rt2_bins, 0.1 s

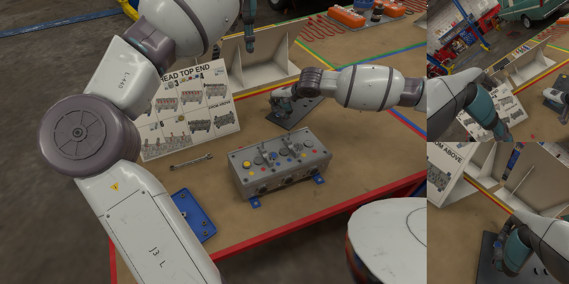R 868 -225 15, -1 -1 -100, 99 11 -1, 7, tips 24 37 134, 26 76 136, 9 55 84. L 805 -16 437, 0 0 -100, -100 0 0, 119, tips 22 14 152, 30 -130 154, 6 -130 154. Base. Camera 169 248 752, 66 -16 -73, -32 -94 -9

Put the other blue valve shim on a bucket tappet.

0 125 129 129 128 128 128 248 128 128 128 128 128 128 128 128 128 128 128 128 128 128 128 0 128 128 128 128 128 128 128 128 128 128 128 128
